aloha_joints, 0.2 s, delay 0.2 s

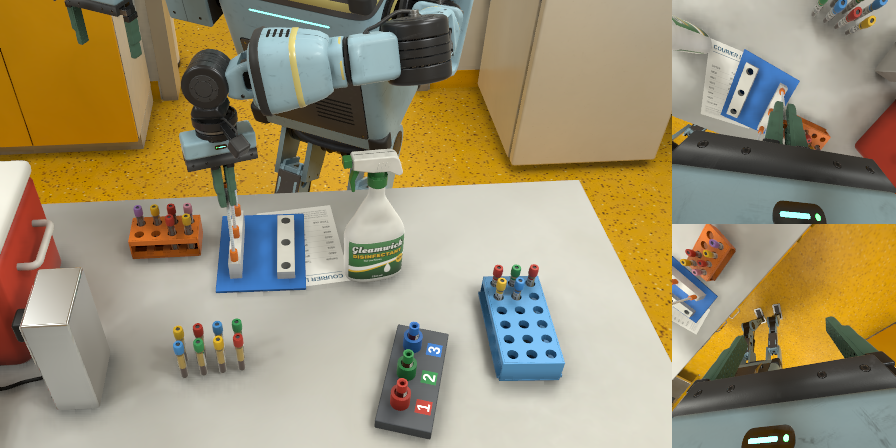R joints 8 136 32 123 136 -78 46, 338 -269 303, 0 0 -100, 0 -100 0, 110. L joints 132 17 -108 89 -75 84 -69, 510 74 188, 10 10 -99, 69 -72 0, 5. Torso joints 470. Base. Camera 1258 617 960, -67 -31 -67, -42 91 0
[2.296, 0.298, -1.880, 1.553, -1.304, 1.463, -1.199, 0.04, 0.133, 2.370, 0.566, 2.141, 2.379, -1.367, 0.796, 1.00, 0.470, 0.000, 0.000, 0.000]

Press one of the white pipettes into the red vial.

[2.323, 0.297, -1.856, 1.534, -1.280, 1.501, -1.215, 0.00, 0.134, 2.370, 0.566, 2.142, 2.379, -1.367, 0.796, 1.00, 0.470, 0.000, 0.000, 0.000]
